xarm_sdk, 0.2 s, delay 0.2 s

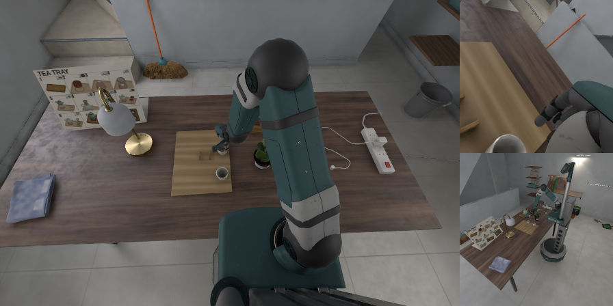R 500 209 96, 0 0 -100, 92 40 0, 44, tips 15 6 124, 15 87 125, 6 43 74. Base. Head 0 60. Camera 7 173 848, 50 0 -87, 0 -100 0
arm.set_servo_cartesian([500.2, 209.1, 96.3, 179.9, 0.1, 113.8])
arm.set_gripper_position(389)
arm.move_thumb(15.0, 6.4, 124.1)
arm.move_index(14.9, 87.1, 125.0)
arm.move_middle(6.4, 43.5, 74.1)
base.move(0.0, 0.0, 0.0)
head.move(0.1, 60.0)

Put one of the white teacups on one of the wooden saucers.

arm.set_servo_cartesian([498.7, 211.4, 91.5, 180.0, 0.0, 113.6])
arm.set_gripper_position(388)
arm.move_thumb(14.9, 5.8, 123.9)
arm.move_middle(6.4, 43.5, 73.5)
base.move(0.1, 0.0, 0.0)
